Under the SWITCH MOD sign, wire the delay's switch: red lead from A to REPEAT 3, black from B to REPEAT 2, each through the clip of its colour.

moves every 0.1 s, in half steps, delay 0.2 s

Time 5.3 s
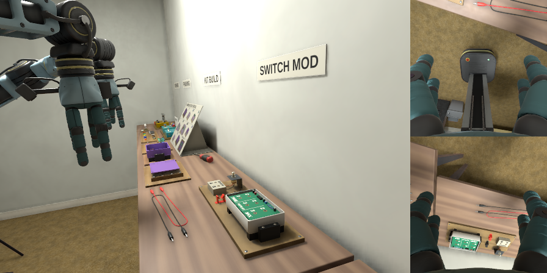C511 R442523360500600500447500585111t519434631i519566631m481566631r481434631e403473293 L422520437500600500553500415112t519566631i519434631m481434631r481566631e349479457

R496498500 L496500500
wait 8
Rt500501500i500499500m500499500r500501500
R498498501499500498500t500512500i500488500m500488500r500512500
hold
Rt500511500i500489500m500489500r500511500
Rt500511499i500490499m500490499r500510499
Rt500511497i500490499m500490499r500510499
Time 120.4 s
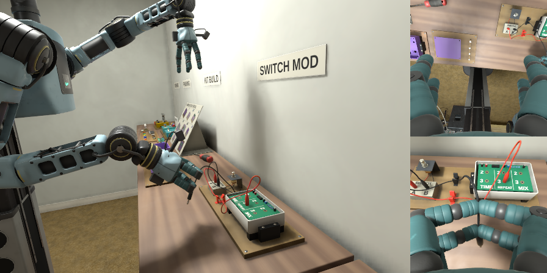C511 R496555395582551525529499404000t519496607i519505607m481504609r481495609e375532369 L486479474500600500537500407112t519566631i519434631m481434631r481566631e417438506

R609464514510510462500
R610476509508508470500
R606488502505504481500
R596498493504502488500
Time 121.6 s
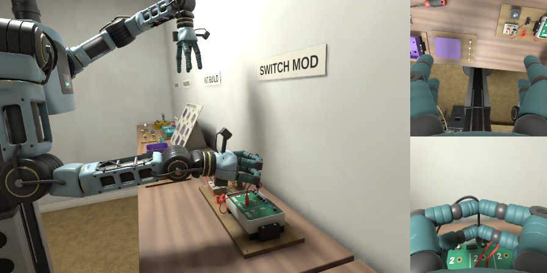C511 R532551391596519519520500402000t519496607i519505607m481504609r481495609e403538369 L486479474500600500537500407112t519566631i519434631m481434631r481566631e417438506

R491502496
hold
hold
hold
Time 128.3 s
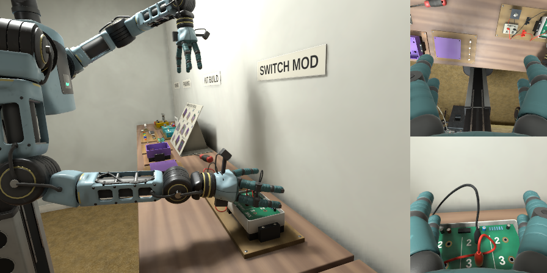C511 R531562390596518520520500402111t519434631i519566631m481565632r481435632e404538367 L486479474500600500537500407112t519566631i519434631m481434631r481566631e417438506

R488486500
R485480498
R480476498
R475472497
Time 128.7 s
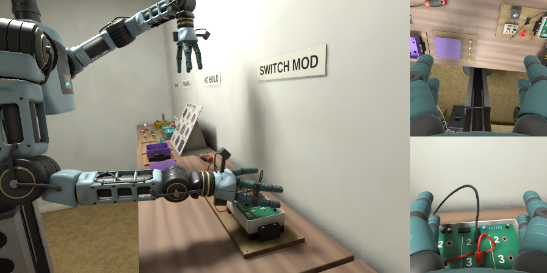C511 R530561390596519519519500402111t519433631i519566631m481566631r481434631e402538367 L486480474500600500537500407112t519566631i519434631m481434631r481566631e417438506

R469466495
R463460492
R454452493
R443446490
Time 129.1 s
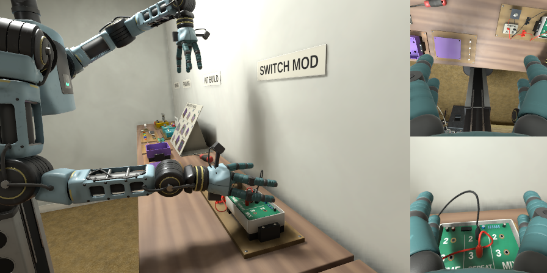C511 R527557389596519519519500402111t519433631i519566631m481566631r481434631e398538367 L486480474500600500537500407112t519566631i519434631m481434631r481566631e417438506

R434442488
R424438485
R415436483
R415440483
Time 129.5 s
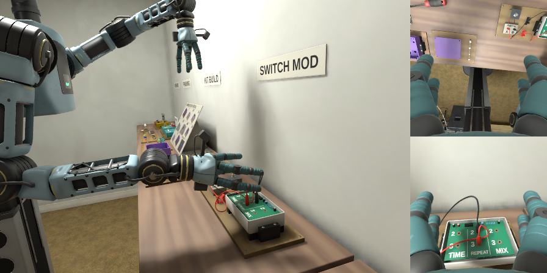C511 R517548387596519519519500402111t519433631i519566631m481566631r481434631e386535367 L486480474500600500537500407112t519566631i519434631m481434631r481566631e417438506

R422446486
R438458490
R456470494
hold
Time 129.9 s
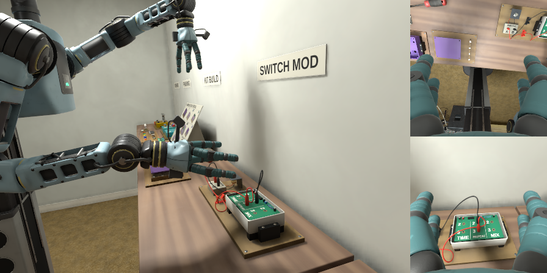C511 R503538384596519519519500402111t519433631i519566631m481566631r481434631e373530365 L486479474500600500537500407112t519566631i519434631m481434631r481566631e417438506

hold
hold
hold
hold
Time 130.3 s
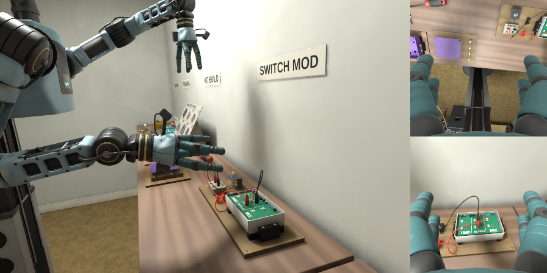C511 R499535384596519519519500402111t519433631i519566631m481566631r481434631e370529364 L486480474500600500537500407112t519566631i519434631m481434631r481566631e417438506

hold
hold
hold
hold
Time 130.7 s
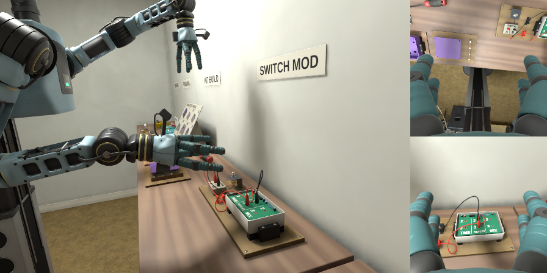C511 R499535384596519519519500402111t519433631i519566631m481566631r481434631e370529364 L486480474500600500537500407112t519566631i519434631m481434631r481566631e417438506

hold
hold
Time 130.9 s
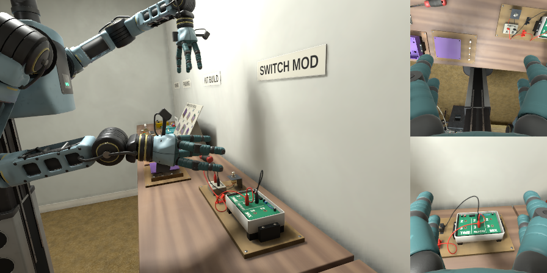C511 R499535384596519519519500402111t519433631i519566631m481566631r481434631e370529364 L486480474500600500537500407112t519566631i519434631m481434631r481566631e417438506

hold
hold
hold
hold
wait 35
done
